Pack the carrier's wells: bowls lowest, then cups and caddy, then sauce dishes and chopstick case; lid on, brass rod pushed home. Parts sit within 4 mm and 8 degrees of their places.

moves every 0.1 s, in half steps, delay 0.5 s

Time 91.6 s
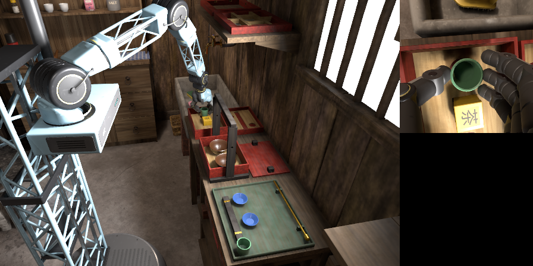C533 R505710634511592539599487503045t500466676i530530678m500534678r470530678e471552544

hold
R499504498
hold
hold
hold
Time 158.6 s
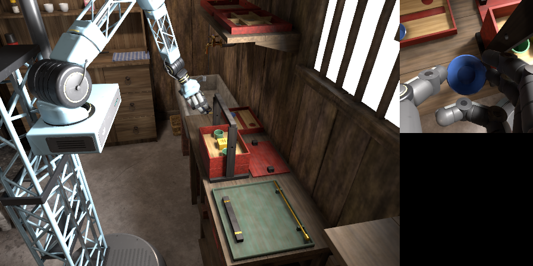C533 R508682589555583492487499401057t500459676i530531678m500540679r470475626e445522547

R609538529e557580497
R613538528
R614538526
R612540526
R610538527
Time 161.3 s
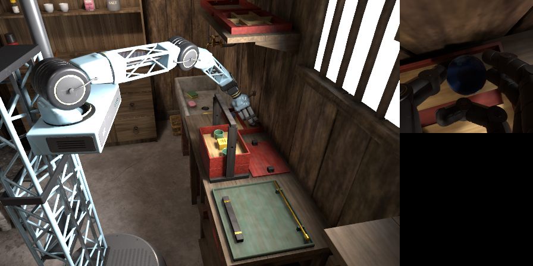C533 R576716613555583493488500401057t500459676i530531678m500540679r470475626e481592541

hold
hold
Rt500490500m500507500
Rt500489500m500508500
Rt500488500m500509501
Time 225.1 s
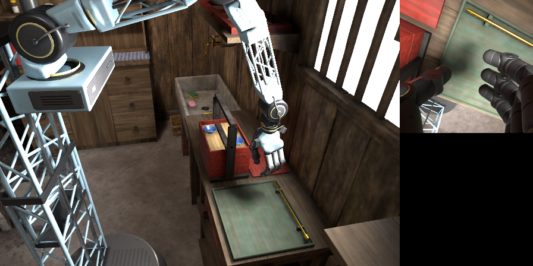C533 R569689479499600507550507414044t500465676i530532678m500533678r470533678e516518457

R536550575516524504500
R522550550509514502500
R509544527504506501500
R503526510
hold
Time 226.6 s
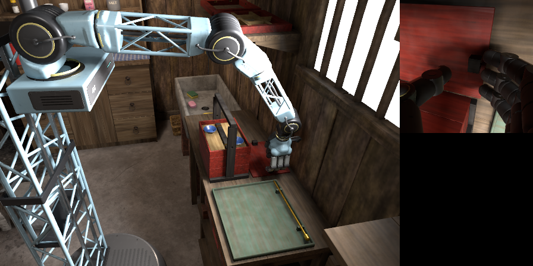C533 R585713510494596528518528406044t500465676i530532678m500533678r470533678e519558463

hold
Rm500496499
R501500496
R501498487m500496499
R504498482
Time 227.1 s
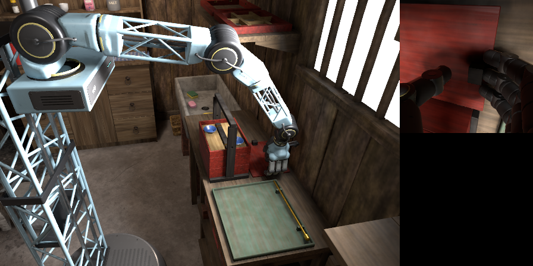C533 R584719514495596528518528406047t500465676i530532678m500536679r470533678e518564465

R504498482m500499500
R503500489m500501500
R500500494
hold
hold
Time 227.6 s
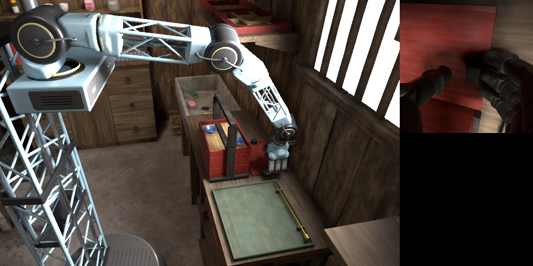C533 R584718513495596528518528406043t500465676i530532678m500532678r470533678e518563465

hold
R501506496
R502514493
R502522493498498501500
R501522498
R500514500499500498500
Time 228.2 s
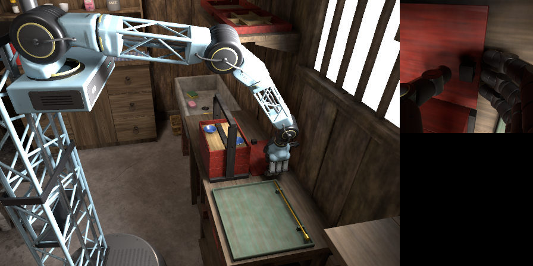C533 R584718511495596528518529406044t500465676i530532678m500532678r470533678e518563464

hold
hold
hold
hold
hold
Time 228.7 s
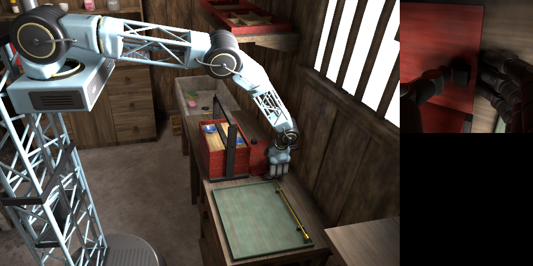C533 R585723510495596527518528406044t500465676i530532678m500532678r470533678e517568464

Rt500502500i500499500m500499500r500499500
Rt500505500i500495500m500496500r500496500
hold
Rt500505500i500495500m500496500r500496500
Rt500505500i500495500m500496500r500496500
Rt500505500i500495500m500496500r500496500
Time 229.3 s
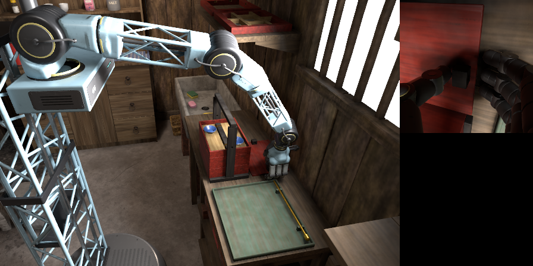C533 R585723510495596527518528406044t500465676i530532678m500532678r470532678e518568464

Rt500499500i500495500m500496500r500496500
Rt500499500i500501500m500496500r500496500
Ri500501500m500496501r500496501
Rm500496500r500499500
Rt500509497i500495499m500497499r500497499
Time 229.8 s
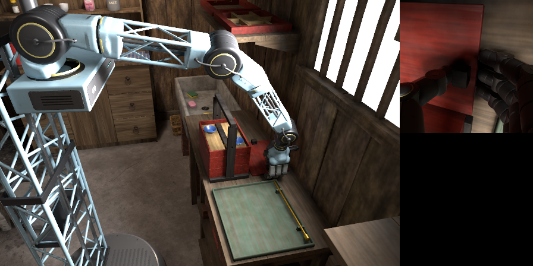C533 R585723510495596527518528406032t500471676i530525678m500527678r470527678e518568464

Rt500517494i500490497m500494497r500493497
R499500504t500524491i500487496m500490496r500489496
Rt500522492
R499496502m500489497
R499484498
R499472498
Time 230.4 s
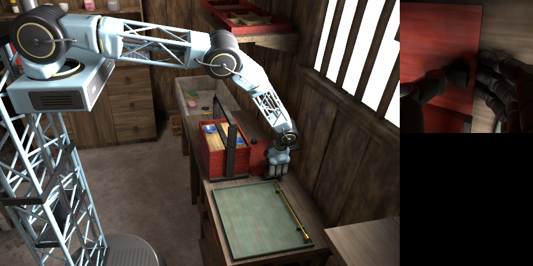C533 R585723510495596527518528406030t500471676i530524678m500524678r470524678e518568464

R501462496
R501460498
R501460498
R500466500e504470482
R498478501
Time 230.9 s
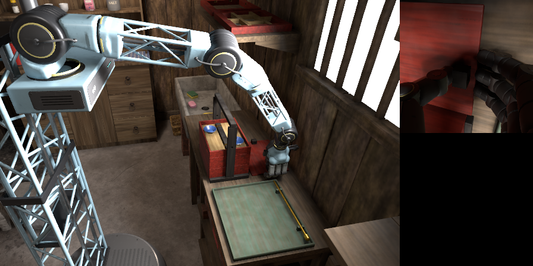C533 R584722510496596527518527405028t500472675i530523678m500523678r470523678e518565465

hold
hold
R500498500505500503500
R499498498
R499498498504500501500
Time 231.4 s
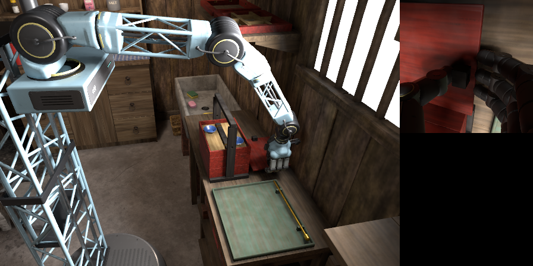C533 R585713510496596526518527405028t500472676i530523677m500523678r470523677e519557463

hold
hold
R500474500
R500448500
R502418501504500501500
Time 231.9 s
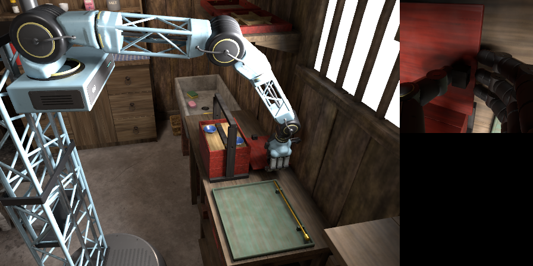C533 R585713510495596527518527406028t500472676i530523677m500523678r470523677e519557463

R499404502507500502500
R501394502
R499390502507500502500
R493392506507498502500
R482402509507494502500e489416480
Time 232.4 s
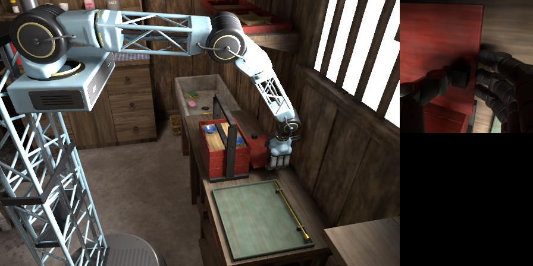C533 R585707510496596527518527406028t500471676i530523677m500523678r470523677e519549462

R455438510505488503500e490436484
R434476509503484503500e492458486
R433502505503486503500e495478483
R452504500e498486484
R474502496504498501500e500494485
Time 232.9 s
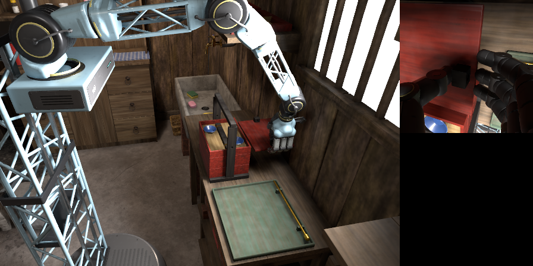C533 R584681511495595530518530407029t500471676i530523677m500523678r470523677e518525459

Re501500487
Re501504489
Re501504489
R500496500e501502489
Re501502489
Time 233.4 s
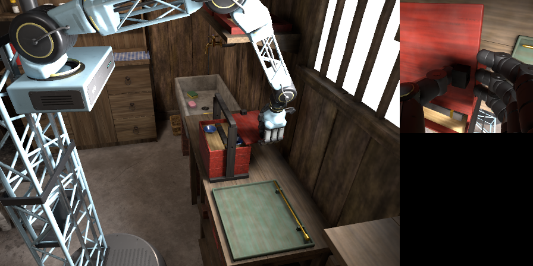C533 R571677513492595530527531409029t500471676i530523677m500523678r470523677e516517458

Re503506489
R496498499e503504487
R487500497503498503500e502504485
R478500495505498503500e501500481
R474500495e499494482
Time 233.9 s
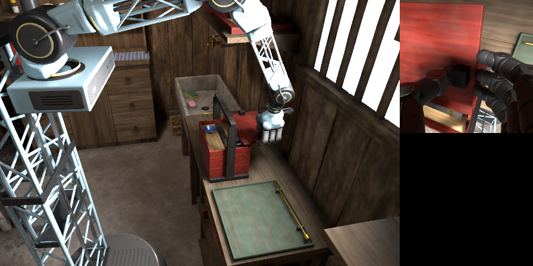C533 R571677513492595530527531409028t500471676i530523677m500523678r470523677e516518457

R474498496e499492482
R470498498e498490484
R470498498e498490484
R471496493e498490484
R473496493502502501500e497488482
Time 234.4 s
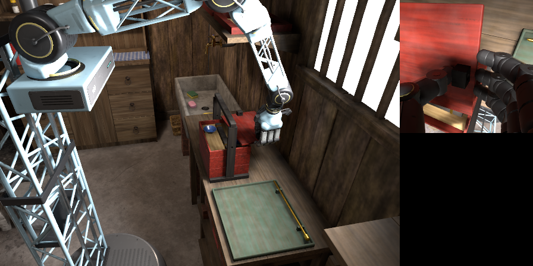C533 R567677512491595531527532409028t500471676i530523677m500523678r470523677e516517456

R471498491502506501500e497488482
R472498489502508501500e498490478
R472500487502510501500e498492476
R472500487502510501500e498492478
R474498486502510501500e498492478
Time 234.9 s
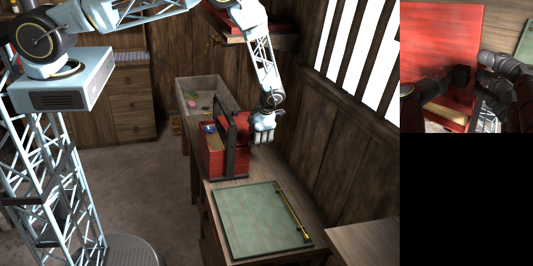C533 R560677511491595531527532409028t500472676i530523677m500523678r470523677e515513455

R481498491e499494480
R490498492504504501500e499498482
Re500502485
Re502506485
Re502506485
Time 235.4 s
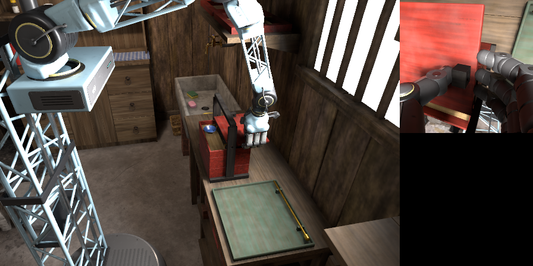C533 R554678508494595531519532407028t500471676i530523677m500523678r470523677e514510452

Re501502487
Re501504489
Re501502487
Re501502487
Ri500490497m500489496e501502487
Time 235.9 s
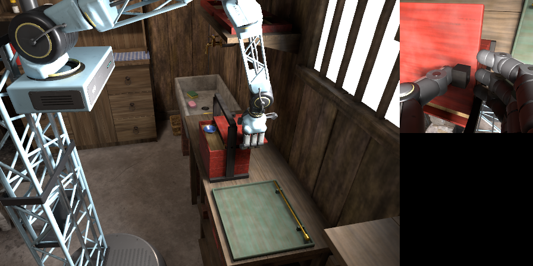C533 R552678507494595531517532407028t500471676i530523677m500523678r470523677e514509451

Re503506487
R500500500e502506485
R500504500502500499500e503508487
R500504500503500497500e502508485
R498502501e502506483
R498500499503500495500e501504481
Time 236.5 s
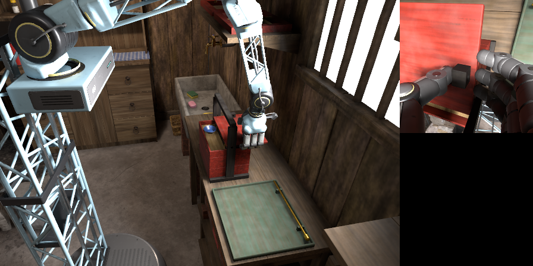C533 R552678507494595531517532407028t500471676i530523677m500523677r470523677e514509451

R498500501503500495500e502504483
R500500500e500502485
Re501504487
Re501504487
Re501504487
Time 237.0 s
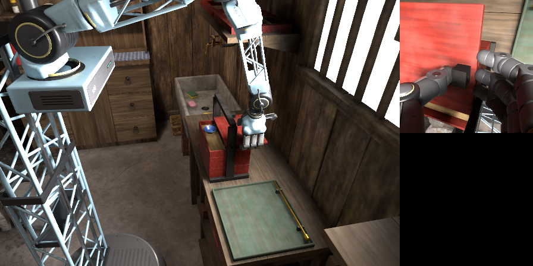C533 R552679507496595532518532407028t500472676i530523677m500523677r470523677e514510451

Re501504489
Re501504489
Re501504489
R500500500500500500500t500511497i500495499m500495499r500495499
Rt500501500i500499500m500499500r500499500
Rt500499500i500501500m500501500r500501500
hold
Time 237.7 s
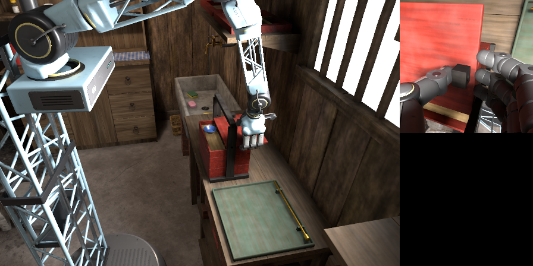C533 R552679507498595532519532407028t500472676i530523677m500523677r470523677e514510450

Rt500500499i500501500m500501500r500501500
Rt500500499i500502500m500502500r500501500
Rt500496499i500506500m500506500r500506500
Rt500495499i500507500m500507500r500509500
Rt500495500r500507500
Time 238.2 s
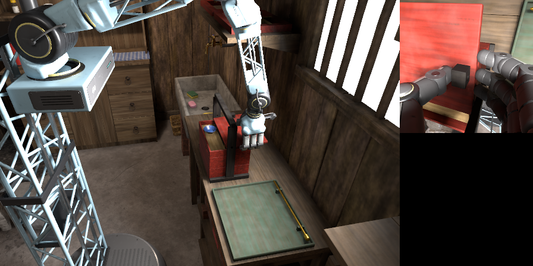C533 R553679507498595531519531407032t500469676i530524677m500524677r470524678e514510451

Rt500498500i500504500
R500486500
R500462500t500501500
R512442507501500498500m500501500
R532440518506500490500
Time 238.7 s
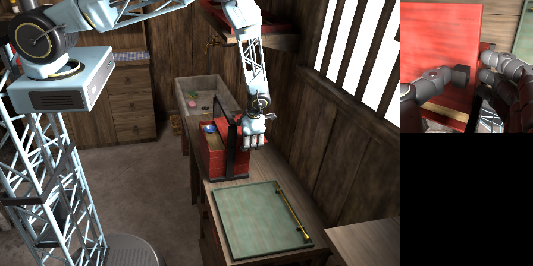C533 R553679507498595532519532407042t500465675i530530677m500531677r470532678e514510450

R558452532510498483500
R580468543513498478500
R585482554514498476500
R579494570513500478500
R562504587510500483500
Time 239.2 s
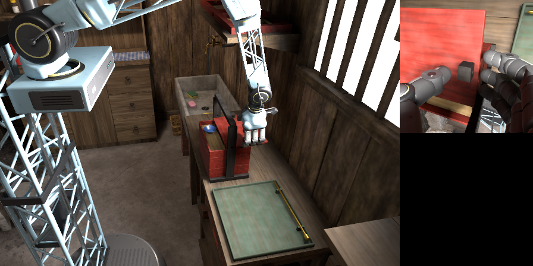C533 R555670509500594533520532407044t500465675i530532678m500532678r470533678e512503450

R544516602
R530522606503500495500
R521524604
R515520587
R511514565
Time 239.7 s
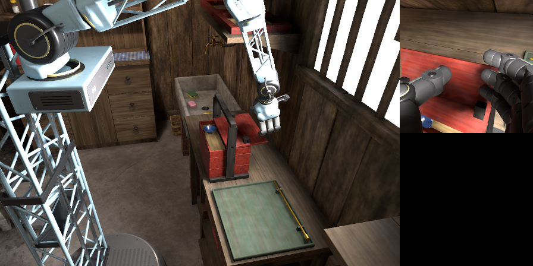C533 R575665524516589542527537411044t500465675i530532678m500532678r470533678e514509449

R506508540
R503504518
hold
hold
hold
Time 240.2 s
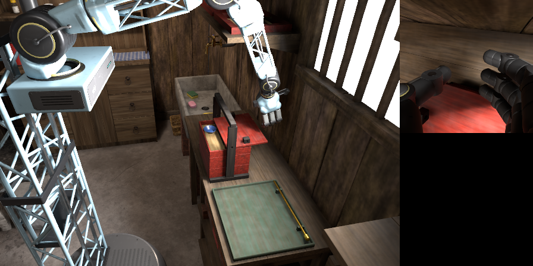C533 R580670547517589543528538412044t500465675i530532678m500532678r470533678e515518468

R497518495
R492532492502500499500
R483532490
R475514492
R465502493
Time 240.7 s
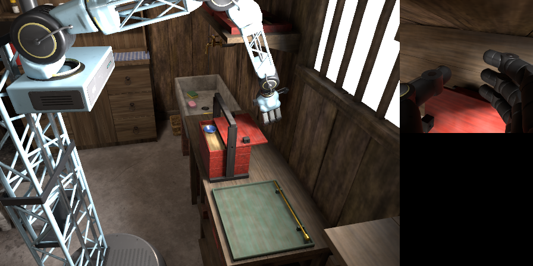C533 R581671549518589543528538412044t500465675i530532678m500532678r470533678e515519470

R459500492
R454502489
R452502490r500499501
R450500491
R450498492
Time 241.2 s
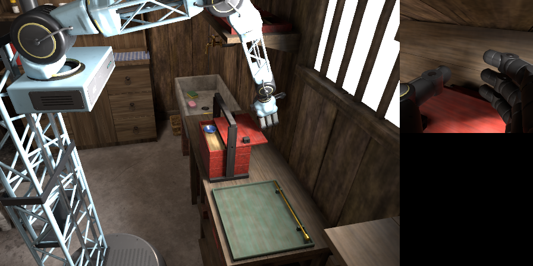C533 R576676547518588544528538412044t500465675i530532678m500532678r470533678e516521467

R459498492
R467500494
R476502494
R481502497r500499499
R489500497
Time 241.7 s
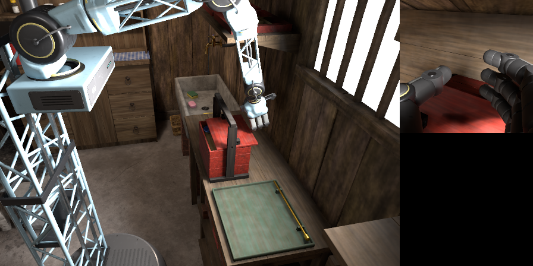C533 R564676545518588544528538412044t500465675i530532678m500532678r470533679e515517464

R496500499
R504502501
R513502503
R519498503r500501500
R524492504
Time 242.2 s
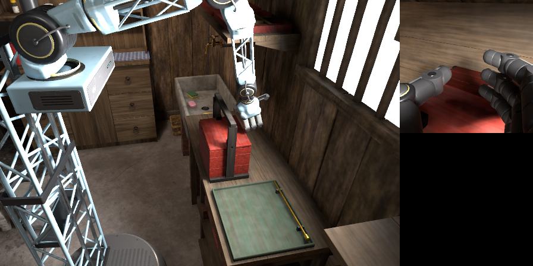C533 R558676544518588544528538412044t500465675i530532678m500532678r470532678e515516462

R518492504
hold
hold
hold
hold
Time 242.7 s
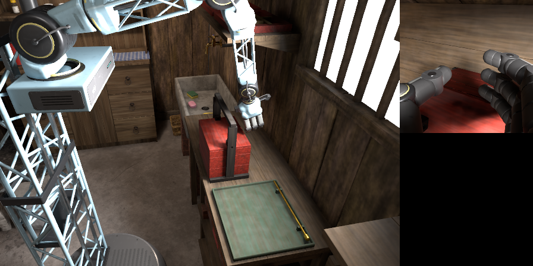C533 R562676544518588544528538412044t500465675i530532678m500532678r470532678e515516463

hold
R499500498
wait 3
R515482494t500501500i500499500m500499500r500499500
R527466485500502500500t500504500i500496500m500496500r500495500
R537466461501512502500t500508500i500492500m500492500r500492500
R534484441502522506500t500511500i500490500m500490500r500490500
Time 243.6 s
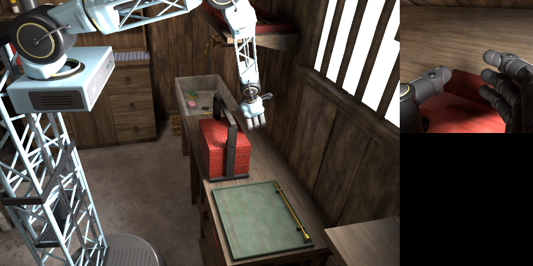C533 R562675544518588544528538412044t500465675i530532678m500532678r470532678e515516463

R529504424502530508500t500502500i500499500m500499500r500499500
R526516417502534508500t500509497i500496499m500496499r500496499
R521524414502538508500t500501500i500499500m500499500r500499500
R521526414500538508500t500503501i500496501m500497501r500496501
R519528414500538508500m500497501r500497501
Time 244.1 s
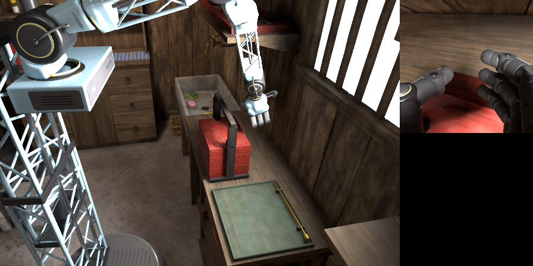C533 R569670538520588543521539410032t500471675i530526678m500526678r470526678e514512459

R519528416500538506500t500505499i500498500m500498500r500497500
R519528414502540506500t500501500i500499500m500499500r500499500
R521524414502540508500i500499500m500499500
R523524413502538508500
R523524415500538508500
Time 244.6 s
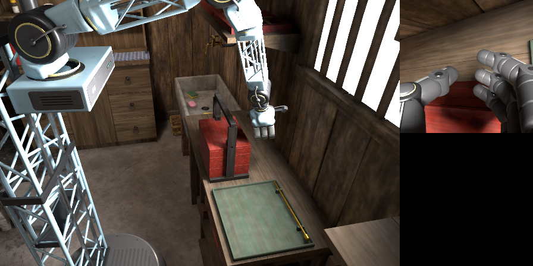C533 R575676516526589537489540409024t500476676i530522678m500523678r470522678e515514449

R519526416500538508500
R519526416502538508500
R521526414502538506500
R522526411500538506500
R521524416500538508500
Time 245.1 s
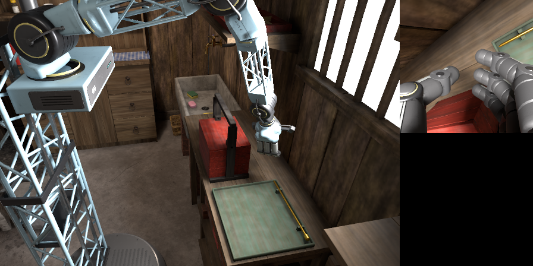C533 R580683494531591528456540419021t500477675i530521678m500521678r470521678e516517441

R522526418500538508500
R521526416502538508500
R521526414502538508500
R521524414500540508500e506522515
R522526418500538508500e507526525
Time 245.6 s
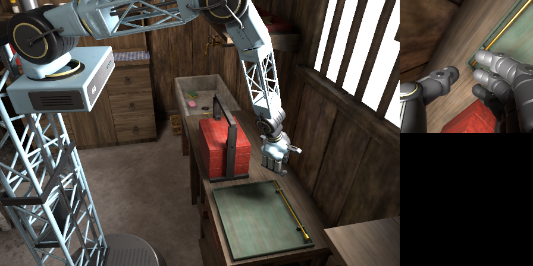C533 R585689473532593519430537439021t500477676i530521678m500521678r470521678e516521437

R522534418500538508500
R521542422500534506500
R514542453499522504500
R504542476499512502500
R500526494
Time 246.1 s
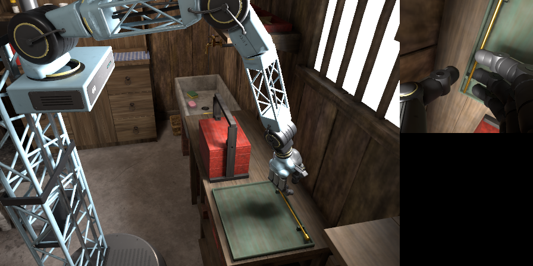C533 R590696452530595511412532466021t500477676i530521678m500521678r470521678e517526440

R499510498
R500500500499500498500
R498500501
hold
hold
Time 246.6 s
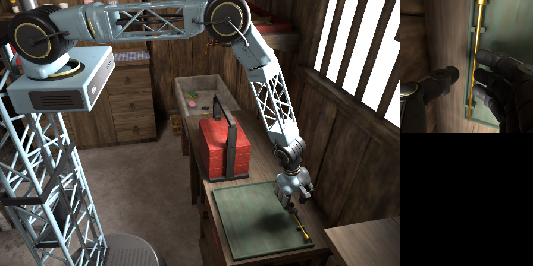C533 R593706440528596506406529482021t500477676i530521678m500521678r470521678e519537444

R499524498
R499548498
R499564498
R502558499
R500548500
R498536501
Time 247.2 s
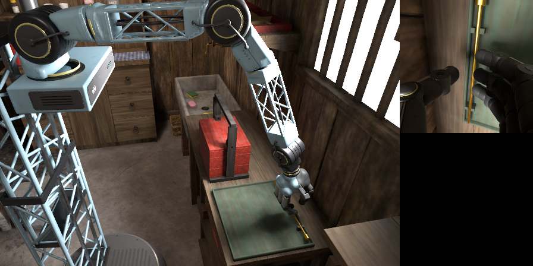C533 R593706440529596505406529482021t500477676i530521678m500521678r470521678e519538444

R500520500
hold
hold
hold
Rt500503500i500496500m500497500r500496500
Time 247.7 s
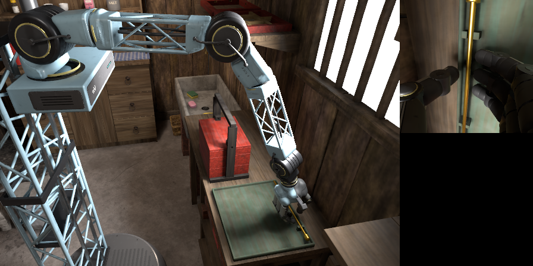C533 R593719440528596505406529482021t500477676i530521678m500521678r470521678e520551444

Rt500504500i500495500m500495500r500494500
Ri500495500
Rt500504500i500495500m500495500r500494500
Rt500504500i500495500m500495500r500494500
Rt500504500i500495500m500495500r500494500
Rt500504501i500494500m500495500r500494500
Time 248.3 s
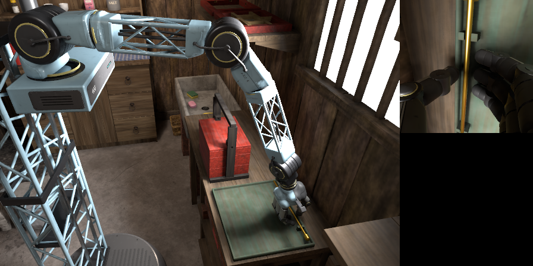C533 R593721440529596505406529482019t500478676i530519678m500520678r470520678e520552443

Rt500499501i500494500m500495500r500499500
Rt500499500i500499499m500495500r500500499
Rt500506497i500497498m500498499r500496498
Rt500515494i500494497m500495497r500491497
Rt500522490i500490496m500491495r500488495
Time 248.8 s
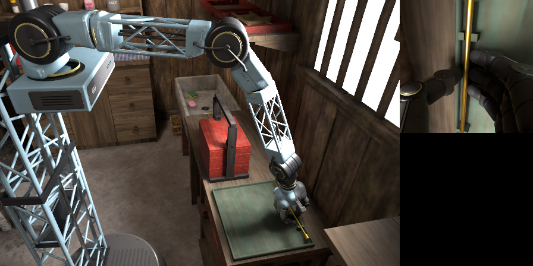C533 R593721440529596505406529482006t500483676i530513678m500513678r470512679e520552443

Rt500522489i500489495m500490495r500487495
hold
R500486500t500521490i500488495
R500464500
R498440501m500489495
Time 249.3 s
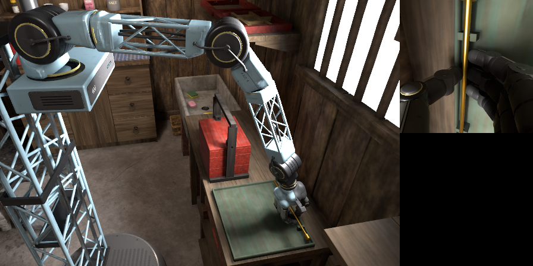C533 R593721440529596505406529482003t500484676i530510678m500510678r470510678e520552443

R489424499
R467424494499500498500
R439428487501500498500
R413436484501500498500
R402438481503500495500e460422366
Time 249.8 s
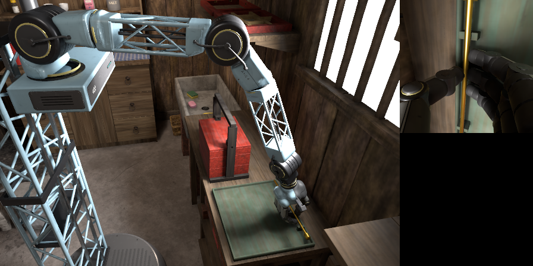C533 R593717440529596505406529482002t500485675i530510678m500510678r470510678e520546443

R399440485503500495500e452432364
R399440487503500495500
R399440485503500497500
R399442485503500497500
R406448498501500498500
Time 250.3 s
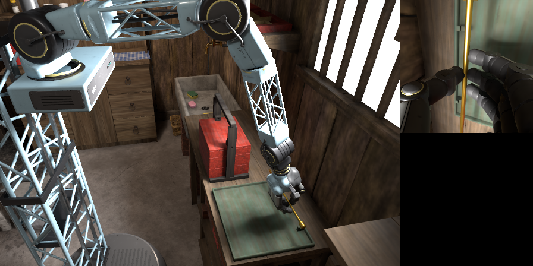C533 R580699438531595505407532482002t500485675i530510678m500510678r470510678e514524422

R420458519501500498500
R442474538e485486483
R465488547502500499500t500520491i500489496r500486494e502494506
R483496538
R495500520
